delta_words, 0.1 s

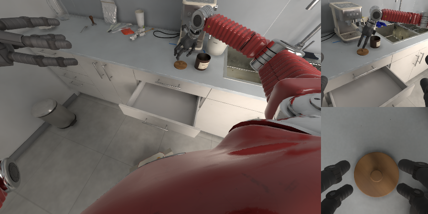R 140 409 666, -20 93 32, 85 0 52, 62, tips 18 -39 147, 18 39 146, -18 39 146, -18 -39 146. L -245 136 281, 78 27 57, 59 -2 -81, 126, tips 18 74 147, 18 -74 147, -18 -74 147, -18 74 147. Camera 1381, 0 84 54, 100 0 0

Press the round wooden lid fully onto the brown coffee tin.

R right 0 open 1t500500500i500501500m500501500r500499500 L right 0
